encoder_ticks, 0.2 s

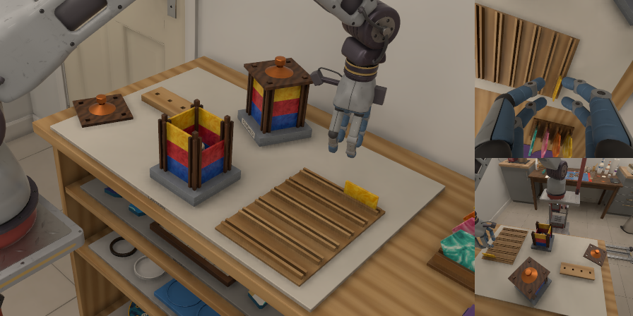R joints 24 49 78 0 53 -43, 816 -272 1017, -1 1 -100, 95 31 -1, 25, tips 19 -21 147, 18 21 147, -18 20 147, -18 -20 147. Torso joints 534. Camera -44 -733 1624, 62 54 -57, 68 -73 5
2323,2603,2940,2051,2656,1564,25,19,-21,147,18,21,147,-18,20,147,-18,-20,147,534

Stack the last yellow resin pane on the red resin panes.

2344,2667,2866,2053,2660,1644,25,19,-21,147,18,21,147,-18,20,147,-18,-20,147,534
